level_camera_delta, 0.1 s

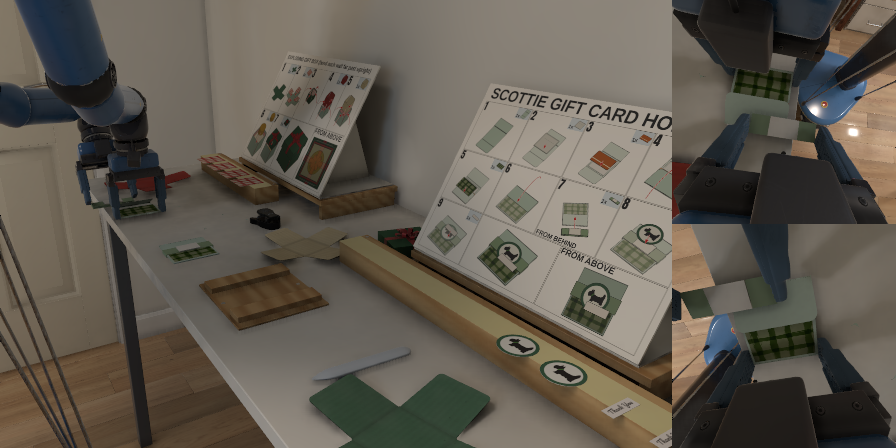R -428 434 1267, 0 100 0, 86 0 50, 86. L -506 420 1323, 28 82 -49, -87 0 -50, 88. Base. Camera 452, 0 35 94, 100 1 0

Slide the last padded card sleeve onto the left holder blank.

R500502500500500500496 L504502498500500500497 B500500500
